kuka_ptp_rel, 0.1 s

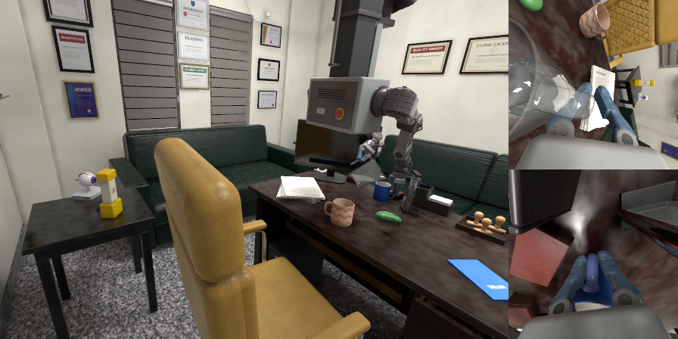R joints 77 -18 8 47 14 -29 -131, 420 -67 62, 0 -1 -100, -64 -76 0, 14. L joints 100 -3 12 82 -28 -66 -81, 266 71 228, -78 -24 -58, -62 47 63, 4. Torso joints 630. Base. Camera -847 -809 578, 44 84 -32, 89 -45 4

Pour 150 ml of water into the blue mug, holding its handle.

R: GRIP(8.3)
L: GRIP(0.2)
